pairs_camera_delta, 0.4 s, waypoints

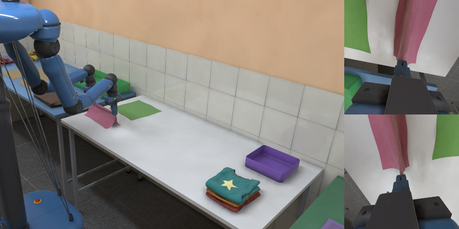R -361 -11 2099, 2 89 46, 71 -34 62, 2. L -529 -87 2252, 2 88 47, -71 34 -61, 2. Base. Camera 953, 5 -91 -40

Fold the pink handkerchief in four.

R: position x=+3 y=-29 z=-23 rotation rx=+3.6 ry=+4.8 rz=-2.2 grip=-2 | L: position x=+12 y=-32 z=-14 rotation rx=+3.5 ry=+4.3 rz=-2.0 grip=-2 | base forward=+0 left=+0 turn_left=+0.0
